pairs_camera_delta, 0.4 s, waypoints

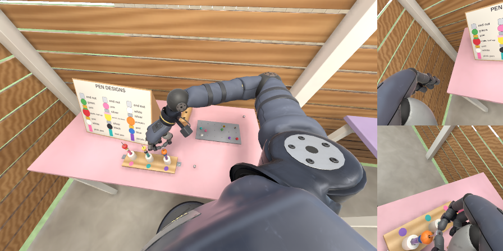R -109 89 516, 6 61 79, -91 36 -21, 1, tips 18 34 106, 19 57 109, 6 44 67, -10 41 59, -22 41 54. L -514 72 177, 0 62 79, 56 65 -51, 96, tips 15 12 123, 21 -106 124, 4 -106 125, -13 -107 122, -28 -104 102. Base. Head -34 52. Camera 625, 0 -62 -79

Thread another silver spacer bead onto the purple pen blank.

R: position x=+0 y=+14 z=+17 grip=-1 thumb thumb_x=+0 thumb_y=+3 thumb_z=-1 index index_x=+0 index_y=-3 index_z=-2 middle middle_x=+0 middle_y=+0 middle_z=+0 ring ring_x=+0 ring_y=+0 ring_z=+1 little little_x=+0 little_y=+0 little_z=+0 | L: position x=+0 y=+0 z=+0 | base forward=+0 left=+0 turn_left=+0.0
